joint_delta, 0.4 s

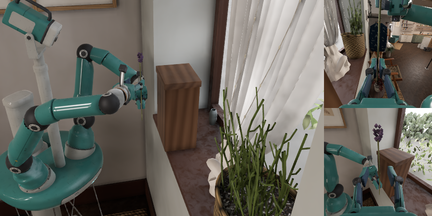R joints -28 34 54 63 81 101, 446 141 432, -26 96 -12, 97 26 1, 50. L joints 26 -12 126 81 69 -124, 426 205 289, 64 -77 -2, -77 -64 0, 6. Torso joints 582. Camera 1169 -795 1011, -46 73 -51, 84 54 0

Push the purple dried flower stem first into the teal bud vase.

R495499509502490496500 L502503497498508489494
